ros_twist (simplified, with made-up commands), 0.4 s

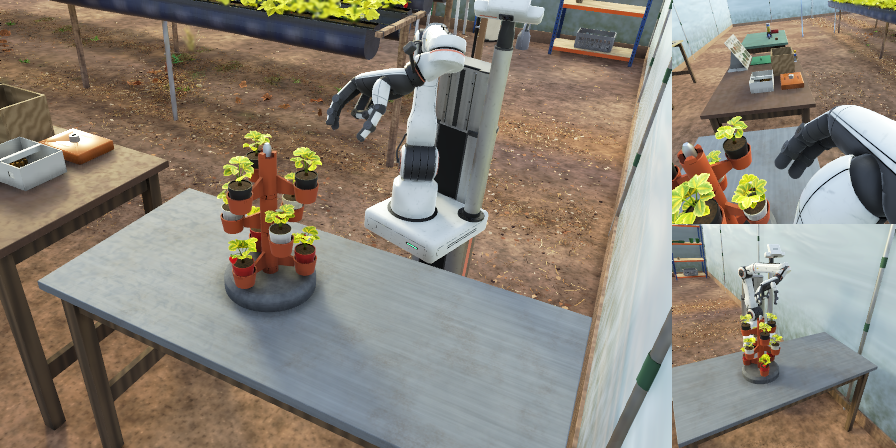R 464 62 427, 64 -2 -77, -2 -100 1, 79, tips 21 16 177, 34 116 178, 9 117 178, -14 57 94, -30 55 85. Base. Camera 1424 971 967, -61 -59 -53, -72 70 4

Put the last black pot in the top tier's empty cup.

twist: {linear: {x: -0.014, y: 0.000, z: 0.008}, angular: {x: 0.00, y: 0.00, z: -0.01}}
gripper: {position: 0.079}
thumb: {thumb_x: 0.000, thumb_y: 0.000, thumb_z: 0.000}
index: {index_x: 0.000, index_y: 0.000, index_z: 0.000}
middle: {middle_x: 0.000, middle_y: 0.000, middle_z: 0.000}
ring: {ring_x: 0.000, ring_y: 0.000, ring_z: 0.000}
little: {little_x: 0.000, little_y: 0.000, little_z: 0.000}
cmd_vel: {linear: {x: 0.000, y: 0.000}, angular: {z: 0.000}}
